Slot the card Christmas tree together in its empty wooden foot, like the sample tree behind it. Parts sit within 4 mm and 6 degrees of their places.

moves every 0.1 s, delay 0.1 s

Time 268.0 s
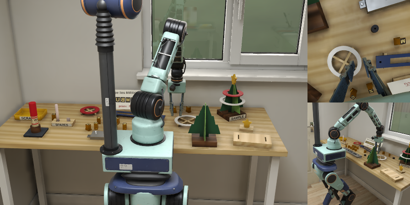C522 R529699716500600501400500507033e522575647

hold
R499506500
R499511500
R500515500
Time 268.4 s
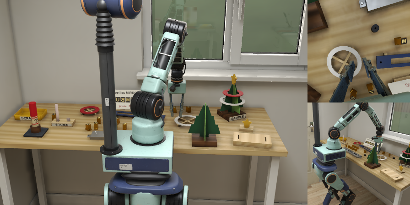C522 R529702716500600501400500507033e522576648

R500515500500500501500
R500514500
R500512500
R500508500
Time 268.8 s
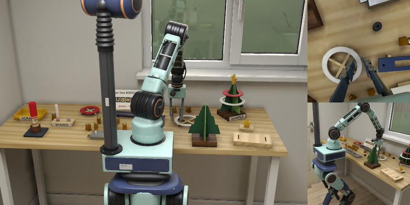C522 R529708716499600500400499507033e524579651

R500505500
hold
hold
R500500500500500500477
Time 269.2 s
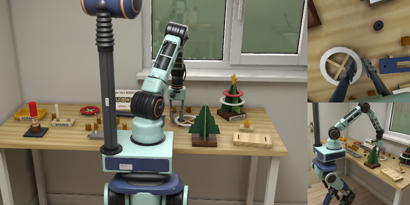C522 R529709716499600501400499507033e524580652

hold
hold
hold
hold
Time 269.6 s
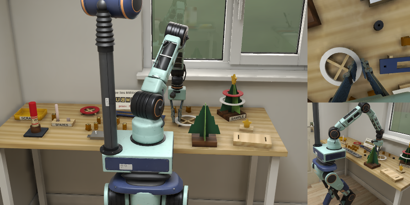C522 R529709716499600501400499507017e524580652

hold
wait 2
R500489500
R500477499500501500500
R502465497500504500500
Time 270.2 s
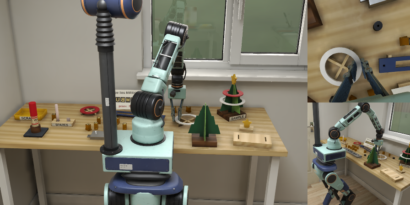C522 R529704716499600501400499508017e523577649

R503457494499508500500
R505453489499513500500
R508452484500516500500
R511453479500517500500
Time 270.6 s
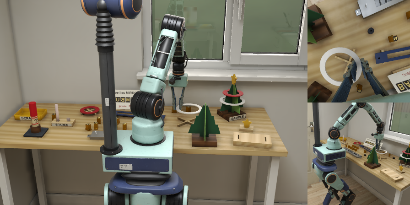C522 R531684711500600501403499525017e518567638

R512455475499517500500
R514458472499517500500
R515461469499516500500
R517465467499516500500
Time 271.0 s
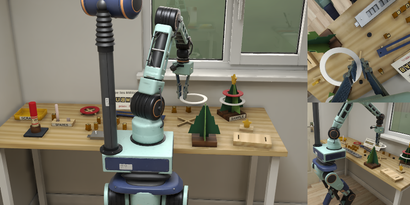C522 R537665699500600501413499549017e512558623

R518468464499517500500
R520472460499517500500
R520477459499516500500
R519487462499513500500
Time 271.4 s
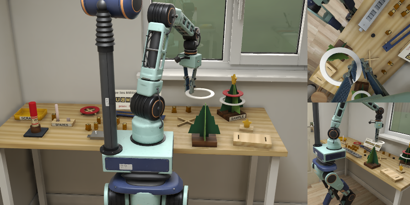C522 R545653682500600501428499569017e506552609

R516499468499508500500
R512509479499504500500
R505514490499502500500
R501513497
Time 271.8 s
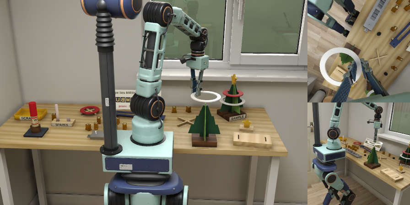C522 R550655672500600500434499575017e504552606

R500508500
R500503500
hold
hold
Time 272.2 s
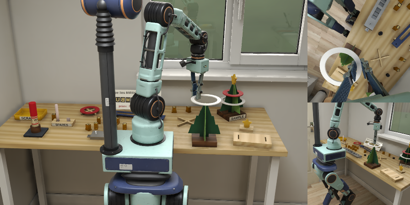C522 R550657672500600500434500575017e505552606

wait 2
R500509500
R500518499
R500525499
R500528499501500500500
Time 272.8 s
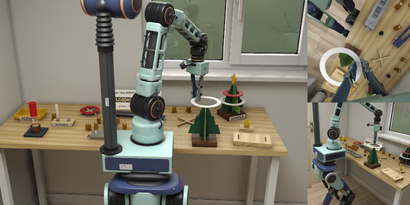C522 R550663672500600500434500575017e507552609

R499534499
R500536500
R500536500
R500533500e516507513
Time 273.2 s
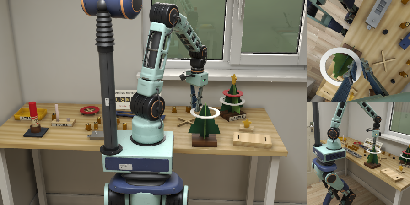C522 R550678672500600500434499575017e512555615

R500525500
R500517500
R499510500
R500507500
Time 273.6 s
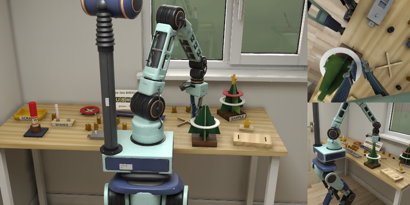C522 R550688672500600501434499575017e517557619

R500504500
hold
hold
R500500500500500500512
